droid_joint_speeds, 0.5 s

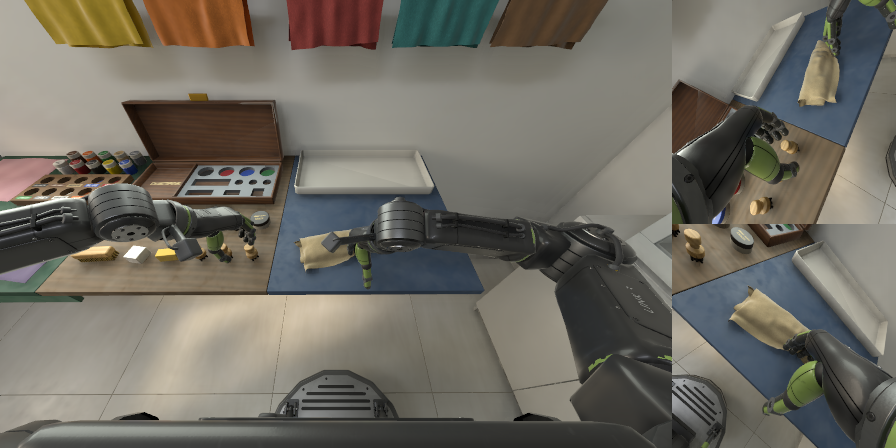R joints 69 35 -78 127 52 -90 74, 376 -54 860, -19 0 -98, 95 25 -19, 90, tips 15 -6 124, 21 99 125, 4 99 125, -13 99 122, -27 96 107. L joints 110 75 -116 132 73 -48 27, 394 224 904, 0 1 -100, -82 58 0, 45, tips 15 -17 125, 21 -77 125, 4 -77 126, -13 -78 122, -27 -80 109. Torso joints 358. Base. Head 0 49. Camera 100 1 1324, 66 0 -75, 0 -100 0

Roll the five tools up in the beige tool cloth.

[0.08, -0.22, -0.08, -0.26, -0.21, 0.04, 0.02, 0.06, 0.000, 0.000, 0.000, 0.000, 0.000, 0.000, 0.000, 0.000, 0.000, 0.000, 0.000, 0.000, 0.000, 0.000, 0.000, 0.00, 0.00, 0.00, 0.00, 0.00, 0.00, 0.00, 0.53, 0.000, 0.000, 0.000, 0.000, 0.000, 0.000, 0.000, 0.000, 0.000, 0.000, 0.000, 0.000, 0.000, 0.000, 0.000, -0.001, 0.000, 0.000, 0.000, 0.00, 0.00]
